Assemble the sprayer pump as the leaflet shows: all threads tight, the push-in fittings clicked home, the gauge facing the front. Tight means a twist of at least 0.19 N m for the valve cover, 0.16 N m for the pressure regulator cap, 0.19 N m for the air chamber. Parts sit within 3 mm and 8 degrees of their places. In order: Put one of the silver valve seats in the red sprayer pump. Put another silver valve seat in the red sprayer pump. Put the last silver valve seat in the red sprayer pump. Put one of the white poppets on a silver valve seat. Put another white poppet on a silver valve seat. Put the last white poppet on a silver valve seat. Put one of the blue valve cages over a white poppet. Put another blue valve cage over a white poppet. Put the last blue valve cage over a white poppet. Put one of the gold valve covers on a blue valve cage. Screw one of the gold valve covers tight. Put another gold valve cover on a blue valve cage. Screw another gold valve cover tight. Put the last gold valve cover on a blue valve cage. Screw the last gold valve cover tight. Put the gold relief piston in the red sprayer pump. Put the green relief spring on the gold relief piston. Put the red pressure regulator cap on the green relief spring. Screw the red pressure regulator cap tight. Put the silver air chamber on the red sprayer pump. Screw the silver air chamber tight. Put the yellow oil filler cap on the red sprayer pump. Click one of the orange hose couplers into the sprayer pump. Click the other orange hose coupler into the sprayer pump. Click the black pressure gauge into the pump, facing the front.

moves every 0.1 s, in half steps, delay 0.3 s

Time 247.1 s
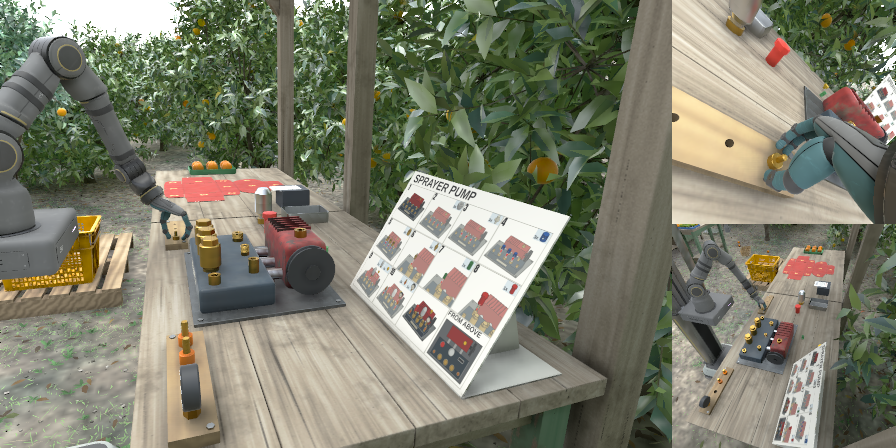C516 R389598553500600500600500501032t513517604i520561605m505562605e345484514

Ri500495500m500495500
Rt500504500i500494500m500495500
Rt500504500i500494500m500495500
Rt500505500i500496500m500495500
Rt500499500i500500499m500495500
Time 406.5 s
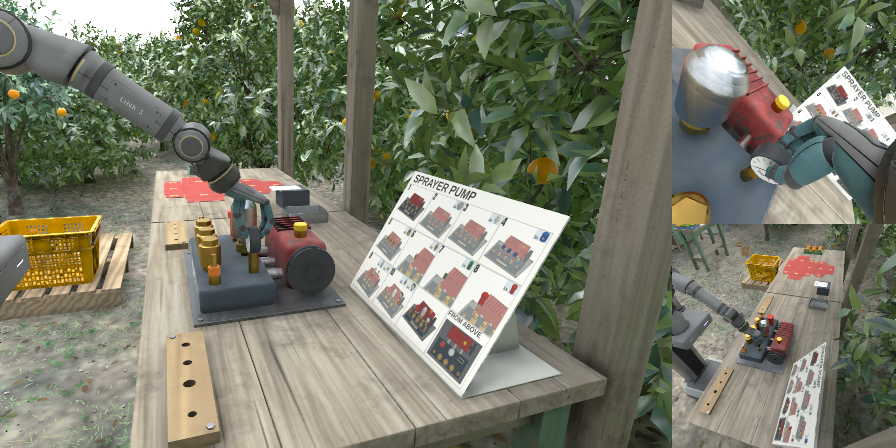C516 R459569470502600501593498537019t513523605i521555606m505555605e370484436

R499442496501496502500t500490500i500511500m500511500
R487412491500488500500t500486500i499515500m500515500
R473392487500482500500t500485500i499515500m500516500
R459382480498488501500m500510500
R448382477499498502500
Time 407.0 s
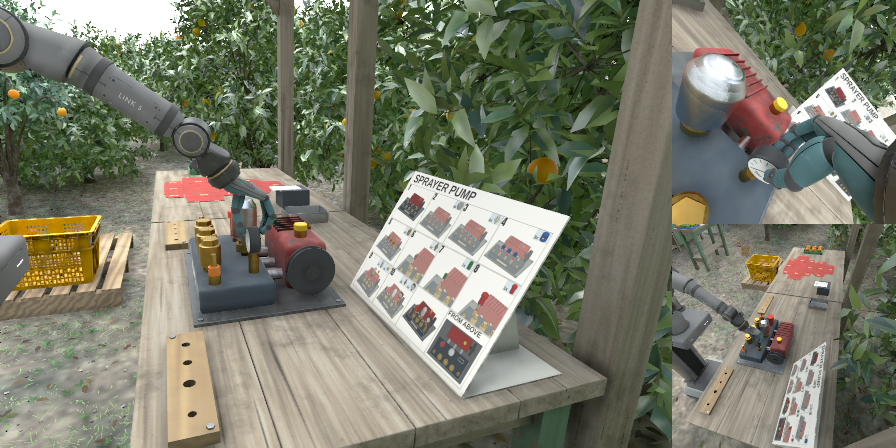C516 R459564470501600501593499538034t513516605i521563606m505563605e368482434

R445394476499508502500
R450412479499514502500
R467442484501514502500
hold
hold
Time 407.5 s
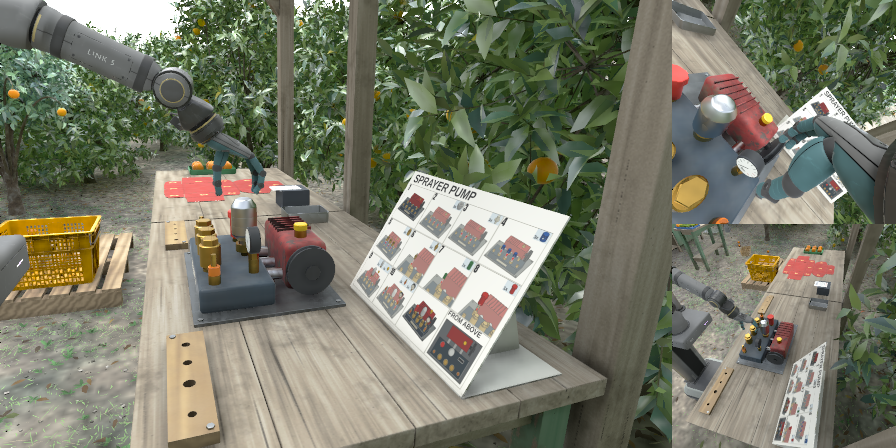C516 R450542466501600500591499541059t513503605i520575606m505575605e355473428

R499496498
hold
hold
hold
hold
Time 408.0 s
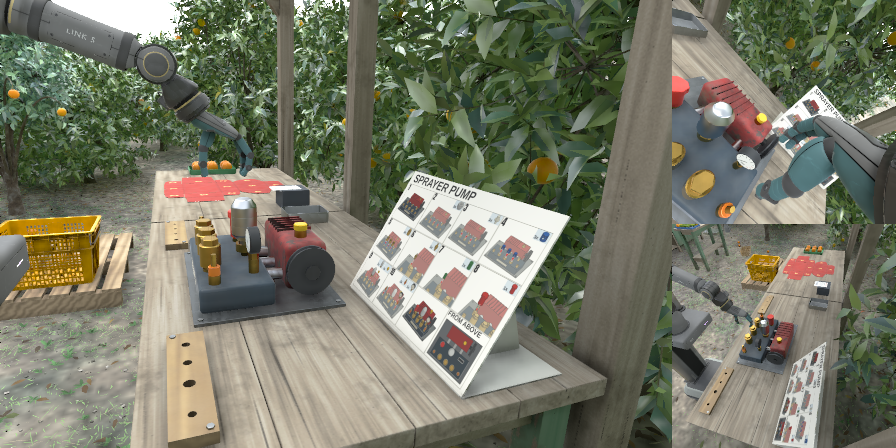C516 R447536465500600501593500536060t513503605i520575606m505575605e351472427

hold
hold
hold
hold
hold
